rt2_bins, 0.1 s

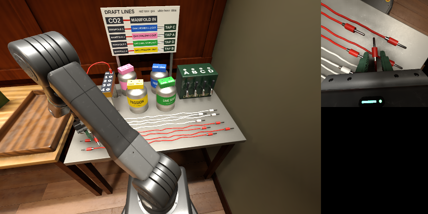R 352 344 40, -25 -19 -95, -60 80 0, 28. Base. Head -2 45. Camera -88 -1 697, 71 -3 -71, -4 -100 0

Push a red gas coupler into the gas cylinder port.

0 128 128 124 128 128 127 190 128 128 128 128 128
